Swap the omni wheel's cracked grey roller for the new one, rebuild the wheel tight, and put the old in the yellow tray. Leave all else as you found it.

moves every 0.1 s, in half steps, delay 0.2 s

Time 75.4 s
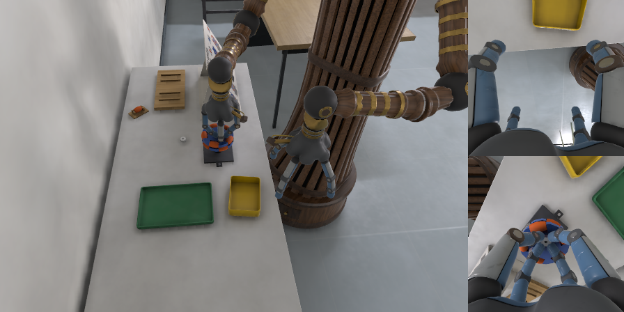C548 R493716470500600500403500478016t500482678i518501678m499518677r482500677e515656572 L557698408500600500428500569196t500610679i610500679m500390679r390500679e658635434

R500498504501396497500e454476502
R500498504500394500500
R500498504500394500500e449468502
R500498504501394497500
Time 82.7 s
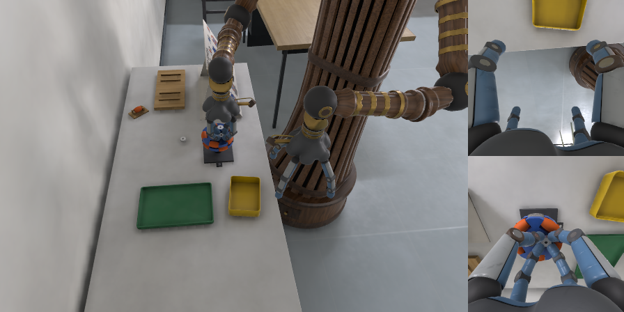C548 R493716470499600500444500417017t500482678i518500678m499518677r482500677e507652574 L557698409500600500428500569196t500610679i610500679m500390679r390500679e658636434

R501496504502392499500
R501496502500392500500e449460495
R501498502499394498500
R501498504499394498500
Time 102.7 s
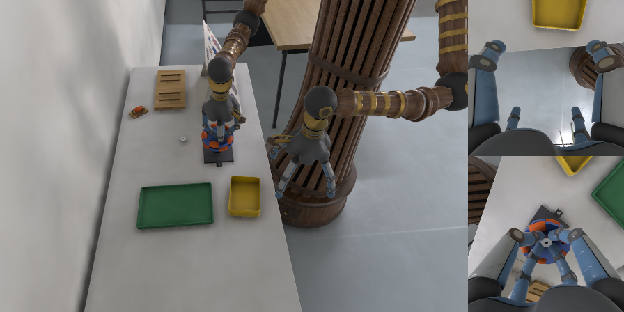C548 R493716470500600500400500505018t500482678i520500678m500519678r482500678e517657571 L557698408500600500428500569196t500610679i610500679m500390679r390500679e658635434

R499496503500436500500i482501490r518500489
R499496503498408501500t500513493i481501489m500481489r519500488e463484503
R499496503498400501500i480501488r520499488
R501496502500402500500
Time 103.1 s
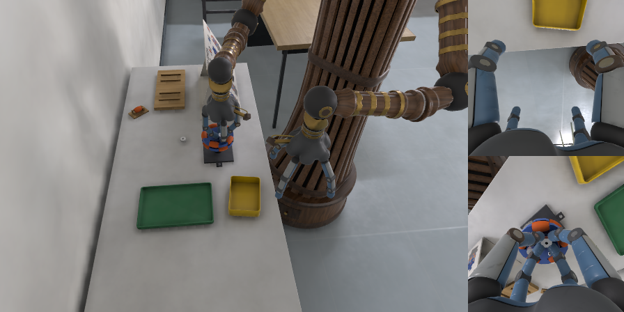C548 R493716470500600500407500463017t500482678i519500678m500519678r482500678e513655572 L557698408500600500428500569196t500610679i610500679m500390679r390500679e658635434

R501496502502402499500e452472498
R501496502499402498500
R501496502499402498500
R501496502500402500500e450464497
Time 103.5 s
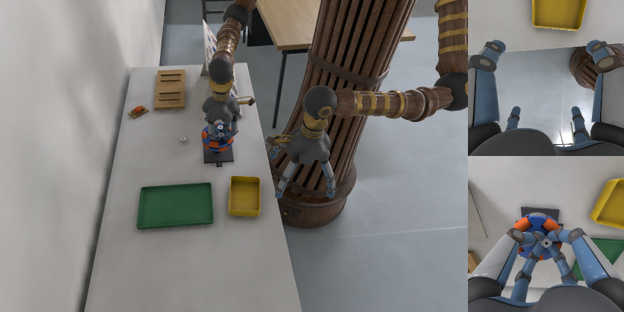C548 R493716470499600500450500413017t500482678i519500677m500519678r482500678e507652573 L557698408500600500428500569196t500610679i610500679m500390679r390500679e658636434

R501496502500400500500
R501496502501400497500
R503496501501402497500
R503496501499402498500e454460491
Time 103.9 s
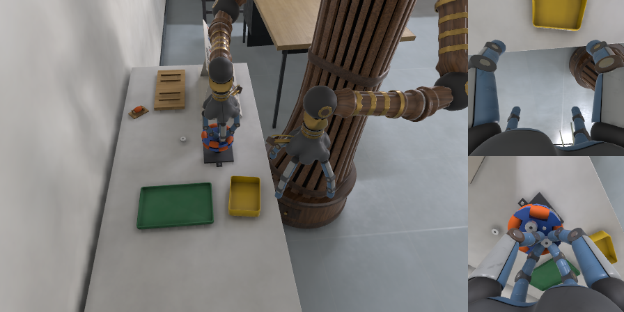C548 R493716470499600500534500406017t500482678i519500677m500519678r482500678e494643574 L557698409500600500428500569196t500610679i610500679m500390679r390500679e658635434

R503496503499402498500
R501496504500402500500
R501496504500402500500
R503496503499402498500e462454484
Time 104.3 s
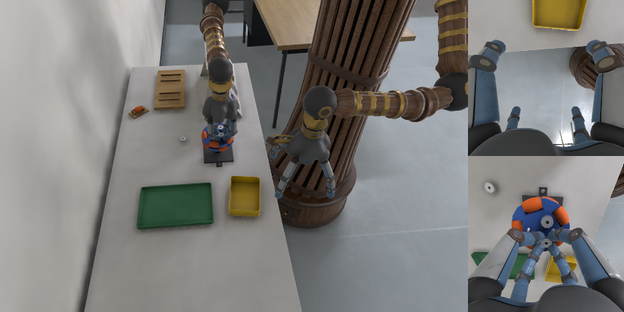C548 R493716470499600500590501456017t500482678i519500677m500519678r482500678e485635574 L557698408500600500428500569196t500610679i610500679m500390679r390500679e658636434

R501496504501402497500
R501496504500402500500
R501498504500402500500
R501498504499402498500
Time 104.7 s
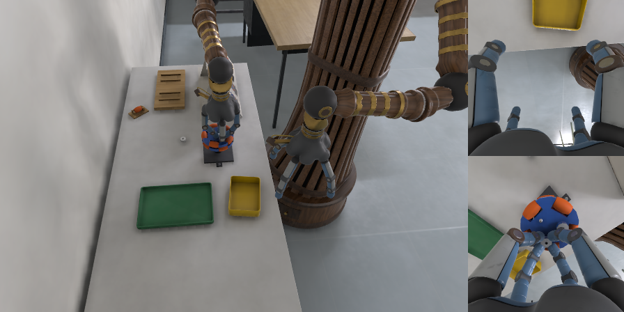C548 R493716470500600500598500521017t500482678i519499677m500519678r483500678e479627572 L557698408500600500428500569196t500610679i610500679m500390679r390500679e658635434

R501498504501402497500e475454479
R500498504500412500500
R500498504500430500500
R501498504500456500500
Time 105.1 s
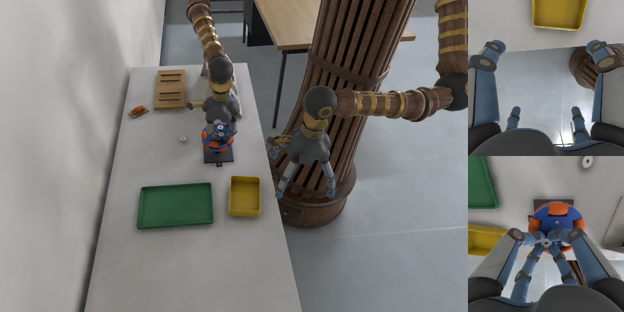C548 R493716470500600500557500582017t500482678i519499677m500519677r483500678e472618569 L557698408500600500428500569196t500610679i610500679m500390679r390500679e658635434

R500498504500482500500
hold
hold
R500486504
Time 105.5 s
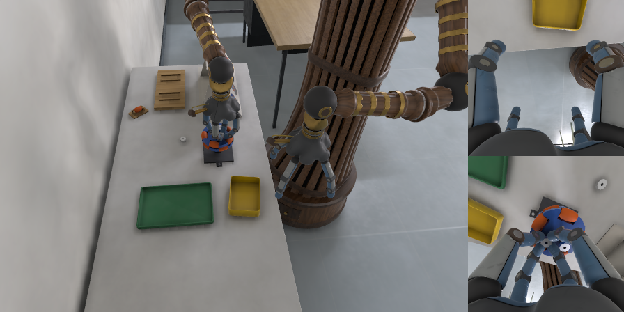C548 R493716470500600500531500595017t500482678i519499677m500518677r483500678e470613567 L557698408500600500428500569196t500610679i610500679m500390679r390500679e658635434

R497476503500504500500t500514492i481503489m499481489
R485470506500518500500
R470472505500538500500
R450484508500564500500
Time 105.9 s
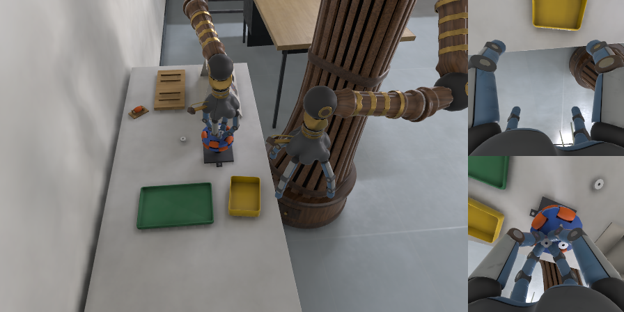C548 R492713470500600500534500594017t500482678i519499677m500519677r483500678e470612568 L557698408500600500428500569196t500610679i610500679m500390679r390500679e658635434

R431498510500584500500e505518519
R423504511500592500500e508520516
R423504511500594500500e509522514
R424502513500594500500e510522511
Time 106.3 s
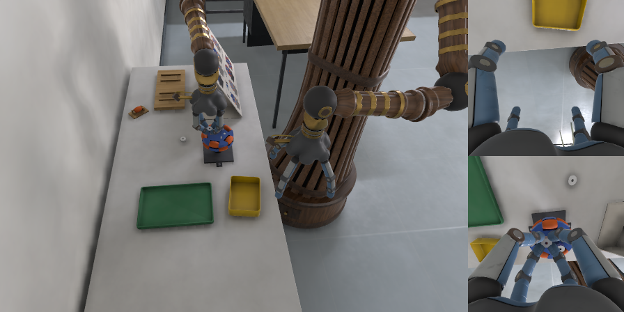C548 R477711472500600500583500556017t500482678i519499677m500519678r483500678e470616573 L557698409500600500428500569196t500610679i610500679m500390679r390500679e658635434

R426502513501594502500e513520506
R426506513501594502500r519498488e513518500
R431512510499592503500e515518494
R441522509499592503500e519522489
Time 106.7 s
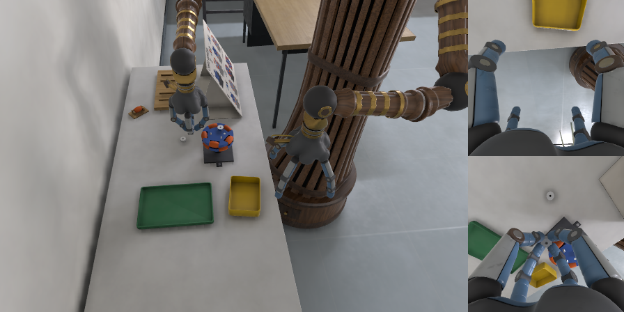C548 R460712474501600500599499486017t500482678i519499677m500519678r483500678e472620576 L557698409500600500428500569196t500610679i610500679m500390679r390500679e658636434

R454534508501594502500e523526483
R469550507501594502500e530530476
R482564504499592503500e535532472
R494576502499590503500e539534468
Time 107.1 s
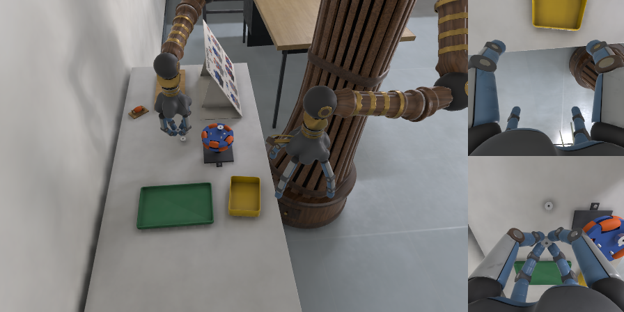C548 R449720476501600501564500423017t500482678i519499677m500519677r483500678e477626574 L557698409500600500428500569196t500610679i610500679m500390679r390500679e658636434

R501578502499584503500e541534466
R504564500500564504500e533524469
R504546500499540503500
R503536501499520503500
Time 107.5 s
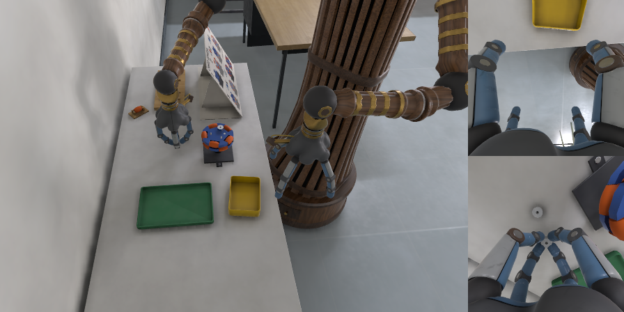C548 R448736476501600500508500400017t500482678i519499678m500519677r483500678e485633569 L557698409500600500428500569196t500610679i610500679m500390679r390500679e658635434

R503528501
R503514501
hold
hold
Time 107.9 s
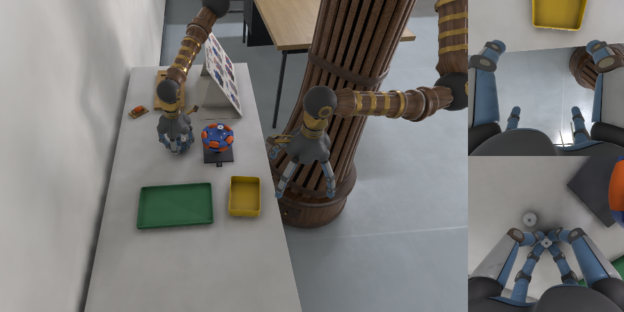C548 R448743476500600500499500400017t500482678i519499678m500519677r483500678e488634566 L557698409500600500428500569196t500610679i610500679m500390679r390500679e658635434

hold
Rm498481489r519497489
Rt500507496i490501495m499490495r510499495
Rt500501500i499500500m501500500r501500500
Rt500499500i501500500m500501500r499500500
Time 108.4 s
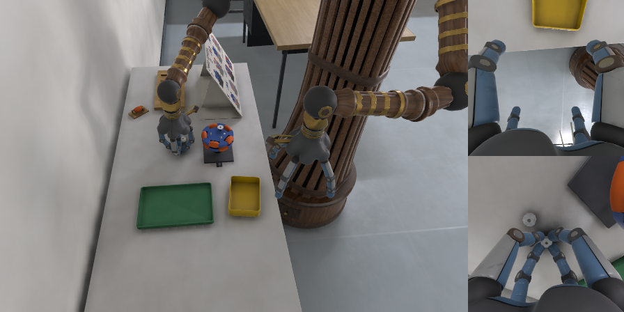C548 R448743476500600500499500400017t500482678i519499678m500519678r483500678e488635566 L557698409500600500428500569196t500610679i610500679m500390679r390500679e658635434

Rt500498500i501500500m500501500r499500500
Rt500498499i501500499m500501499r498500499
Rt500498499i502500499m500502499r498500499
Rt500495500i506500500m500506500r494500500
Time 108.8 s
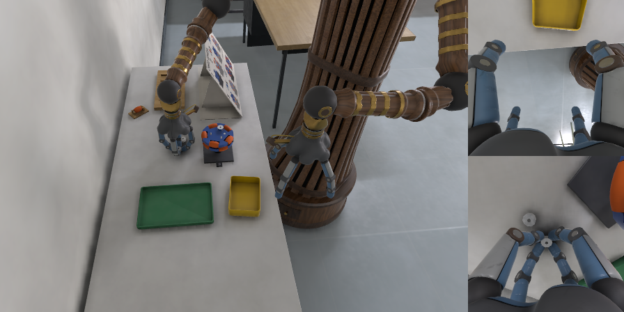C548 R448743476500600500499500400022t500480679i521499678m500521678r480500679e488635566 L557698409500600500428500569196t500610679i610500679m500390679r390500679e658635434

Rt500495501m500505501
Rt500496501i503501501r495500501
hold
Rt500499500
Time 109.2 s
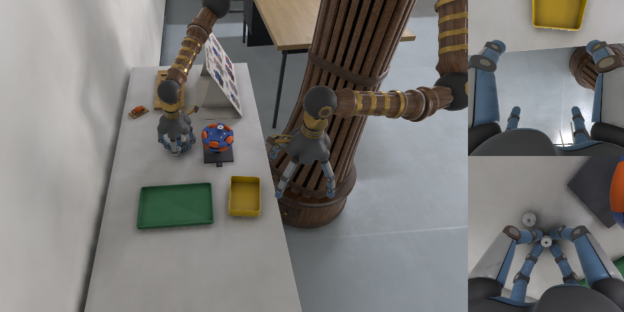C548 R448743476500600500499500400031t500475679i526499678m500526678r475500678e488635566 L557698409500600500428500569196t500610679i610500679m500390679r390500679e658635434

hold
hold
R501480502
R501460502
R501440504
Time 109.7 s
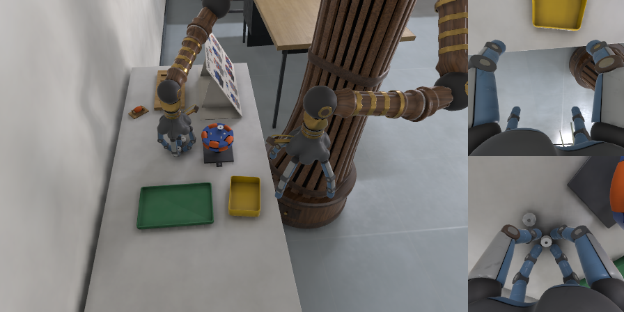C548 R448741476500600500499500400033t500474679i526500678m500526678r474500679e487635567 L557698408500600500428500569196t500610679i610500679m500390679r390500679e658635434

R501422504
R505402502501508497500e473480519
R511394502501520497500e478484517
R527416505502548499500e504508511
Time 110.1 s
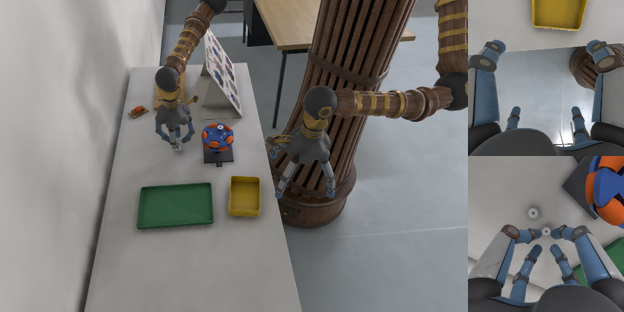C548 R449724476500600500497500400033t500474679i526500678m500526678r474500679e483633574 L557698409500600500428500569196t500610679i610500679m500390679r390500679e658636434

R543444507502574499500
R551468507502586499500
R551484507500592500500
R554496508500594500500
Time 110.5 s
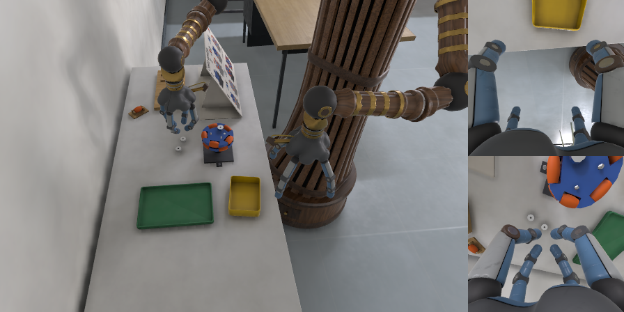C548 R456710477499600500449500414033t500474679i526500678m500526678r474500679e487638578 L557698409500600500428500569196t500610679i610500679m500390679r390500679e658636434

R554500508501594497500t500501500i499500500r501500500e549538495
R554502508502594499500t500503498i496500498m500496498r504500498e549534495
R552504508500592500500t500501500i499500500m500500501r501500500e553534493
R552502508500592500500m500500501e557534494
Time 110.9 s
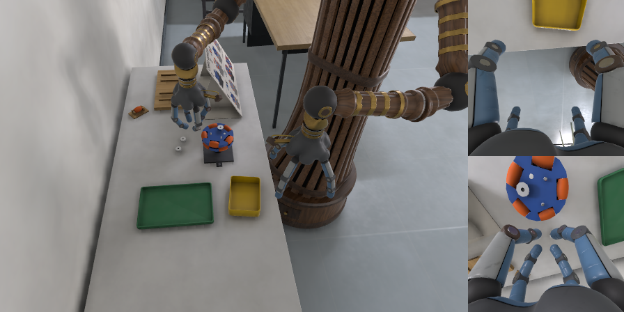C548 R468710478500600500405500470031t500475678i525500678m500526678r475500678e499648578 L557698409500600500428500569196t500610679i610500679m500390679r390500679e658636434

R552500508500592500500e557532492
R553502510503592501500t500502499i497500499m500496498r504500499e557530492
R550502509503594501500t500500501i500500501m500499499r500500501e555526493
R551502507500592500500m499500500e553522493
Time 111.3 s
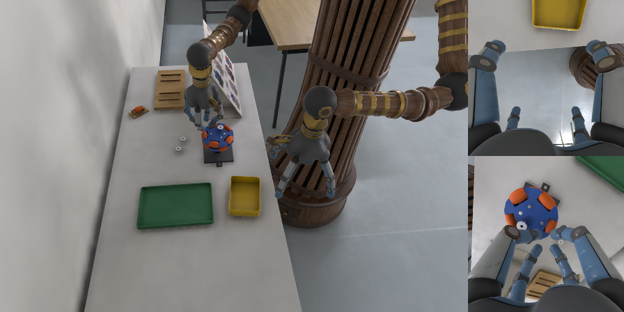C548 R479710480500600500408500540030t500475678i525500678m500525679r475500678e513656577 L557698409500600500428500569196t500610679i610500679m500390679r390500679e658635434

R550500507500588500500t500499501m500502501r498500501e550520496
R540500509501572502500m500501501e537514497
R528500507501552502500
R517500505500528500500
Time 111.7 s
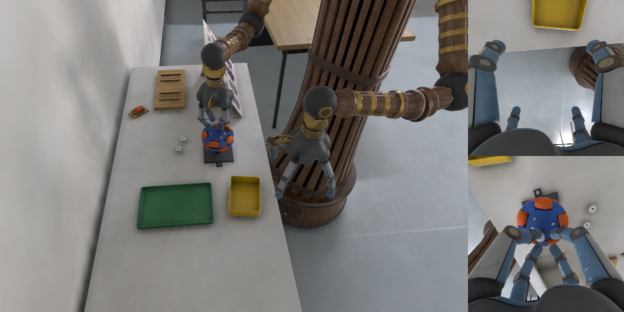C548 R490710481500600500452500588031t500475679i525500679m500525679r475500679e525661577 L557698408500600500428500569196t500610679i610500679m500390679r390500679e658635434

hold
R501500502500502500500
R499498503500500500500
hold
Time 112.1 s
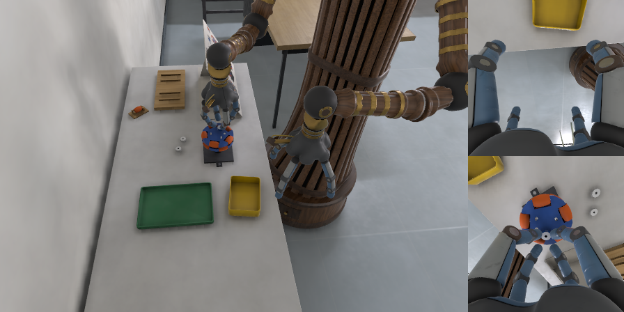C548 R492711481500600500464500593031t500475679i525500679m500525679r475500679e527662577 L557698408500600500428500569196t500610679i610500679m500390679r390500679e658635434

hold
hold
R501510502
R501520502
R501524504
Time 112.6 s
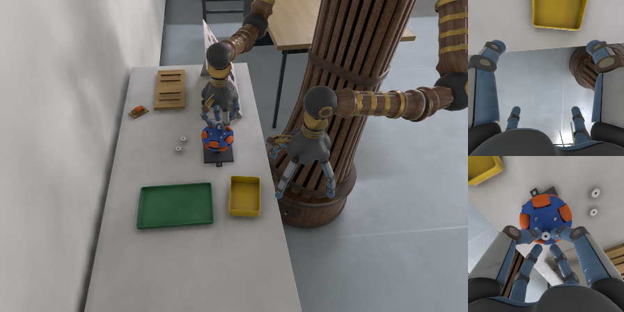C548 R492711481500600500464500593031t500475679i525500679m500525679r475500679e527662577 L557698408500600500428500569196t500610679i610500679m500390679r390500679e658635434

R501520502
R499510503
R500502504
hold
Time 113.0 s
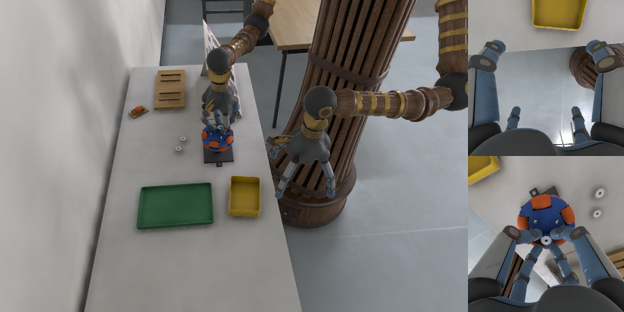C548 R492716481500600500464500593031t500475679i525500679m500525679r475500679e528662577 L557698408500600500428500569196t500610679i610500679m500390679r390500679e658635434

Rt500504500i496500500m500497500r503500500
Rt500506500i494500500m500495500r505500500
Rt500506500i494500500m500495500r505500500
Rt500505500i495500500m500494500r505500500
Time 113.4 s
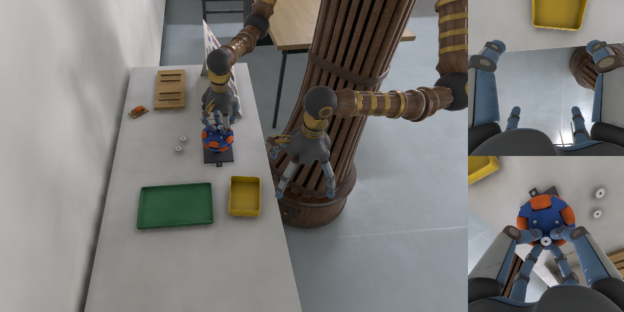C548 R492716481500600500464500593028t500477679i524500680m500524679r476500679e528663578 L557698408500600500428500569196t500610679i610500679m500390679r390500679e658635434

Rt500504497i494500496m500495497r505500497
Rt500508494i487500492m500489493r511500493
Rt500510493i484500490m500486491r514500491
Rt500511494i484500491m500486492r514500492
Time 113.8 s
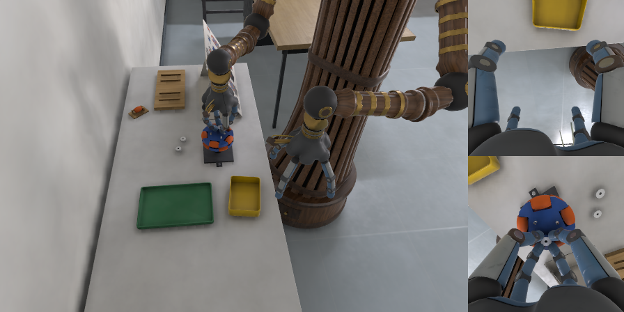C548 R492716481500600500464500593019t500481679i520500679m500519679r481500679e528663578 L557698408500600500428500569196t500610679i610500679m500390679r390500679e658635434

Rt500509496i486500493m500489494r511500494
Rt500509495i486500492
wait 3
R501496502500458500500
R501496502500416500500e472492504
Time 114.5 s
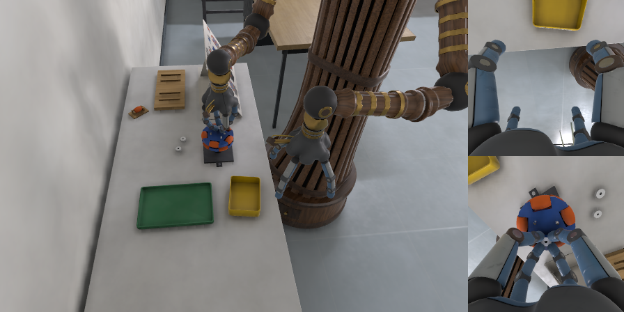C548 R492716481500600500464500593017t500481678i519500678m500518677r482500677e529663578 L557698408500600500428500569196t500610679i610500679m500390679r390500679e658635434

R499496503500402500500t500510494i484498491m501486492r514500492
R500496504499398498500t500512493i482498489m502484490r516500490
R499496503499398498500t500513493i480498488m502482489r518500489e462486508
R501496502500398500500i480498488
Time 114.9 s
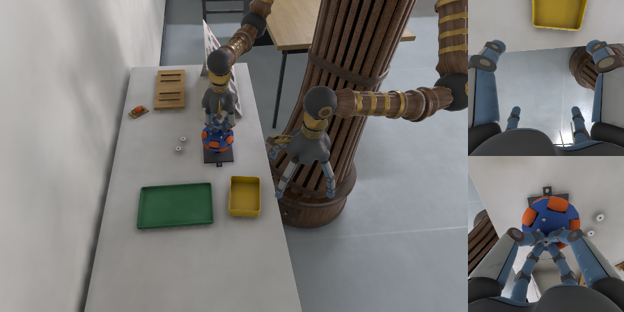C548 R492716481500600500417500555017t500482678i518501678m499518677r482500677e524661579 L557698408500600500428500569196t500610679i610500679m500390679r390500679e658636434

R501496502500396500500m502483490e456482508
R501496502499394498500r518501490
R499496503499392498500e446476509
R501496502500392500500
